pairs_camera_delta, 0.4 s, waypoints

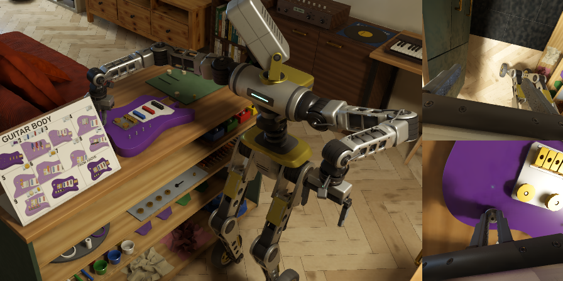R -458 -81 1989, -4 81 59, 98 14 -13, 15. L 320 202 1365, -4 81 59, -75 -41 51, 110. Base. Camera 1189, 4 -81 -59

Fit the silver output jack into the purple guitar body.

R: position x=+0 y=+4 z=+3 rotation rx=+0.2 ry=+0.0 rz=+0.1 grip=-15 | L: position x=+0 y=+0 z=+0 | base forward=+0 left=+0 turn_left=+0.0
